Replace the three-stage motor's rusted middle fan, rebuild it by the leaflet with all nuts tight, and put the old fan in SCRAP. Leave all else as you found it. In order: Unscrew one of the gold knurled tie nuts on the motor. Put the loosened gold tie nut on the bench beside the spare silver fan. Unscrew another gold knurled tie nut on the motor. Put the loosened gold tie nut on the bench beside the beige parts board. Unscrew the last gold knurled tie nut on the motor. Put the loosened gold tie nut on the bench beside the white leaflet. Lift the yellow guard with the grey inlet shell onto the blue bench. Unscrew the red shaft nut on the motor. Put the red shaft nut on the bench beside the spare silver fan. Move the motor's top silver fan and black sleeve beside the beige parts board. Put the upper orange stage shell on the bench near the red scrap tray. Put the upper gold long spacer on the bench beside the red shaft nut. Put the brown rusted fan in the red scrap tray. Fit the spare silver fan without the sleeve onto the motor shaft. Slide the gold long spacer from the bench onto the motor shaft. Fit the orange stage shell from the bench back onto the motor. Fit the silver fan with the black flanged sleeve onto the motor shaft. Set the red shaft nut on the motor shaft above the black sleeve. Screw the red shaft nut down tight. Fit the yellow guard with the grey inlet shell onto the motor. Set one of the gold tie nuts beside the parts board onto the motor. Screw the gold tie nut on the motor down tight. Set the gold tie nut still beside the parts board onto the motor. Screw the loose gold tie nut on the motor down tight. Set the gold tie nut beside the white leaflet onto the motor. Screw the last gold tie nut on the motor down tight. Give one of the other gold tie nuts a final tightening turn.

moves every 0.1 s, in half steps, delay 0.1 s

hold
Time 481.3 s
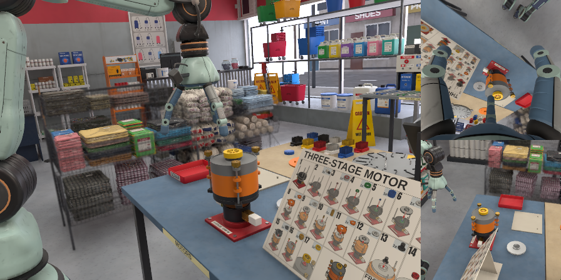C514 R494534438500600500443500582142t500418647i571541647m429541647e410459415

Rt500498499i502501499m498501499
Rt500490495i509505495m491505495
Rt500481488i518510489m482510489
Rt500477483i521512484m479512484
Rt500482485i517510486m483510486
hold
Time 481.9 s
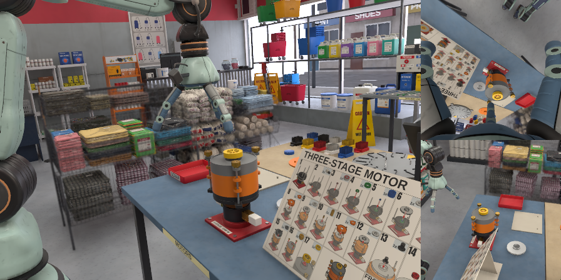C514 R494534438500600500443500582142t500395631i591552633m409552633e410459415

hold
hold
hold
B503502500
B510507499
B519513497
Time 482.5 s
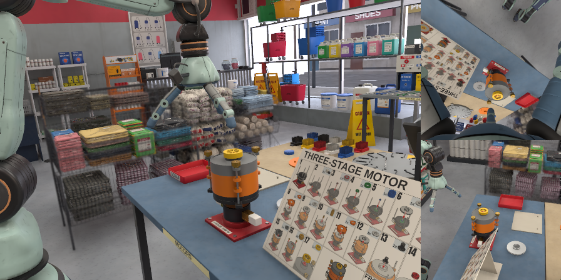C514 R494534438500600500443500582142t500391627i595555629m405555629e411459415

B529520496
B537525495
B543529494
B547532493
B550534493
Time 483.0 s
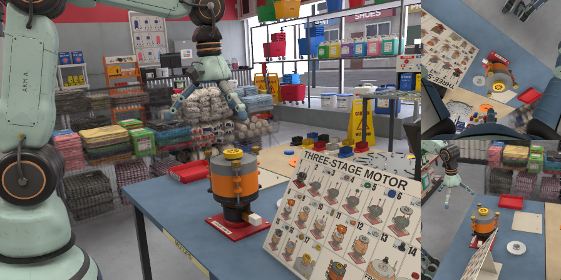C514 R504534460500600500444500583142t500391627i595555629m405555629e420459440

B549534493
B547532494
B542529494
B536525495
B529520496
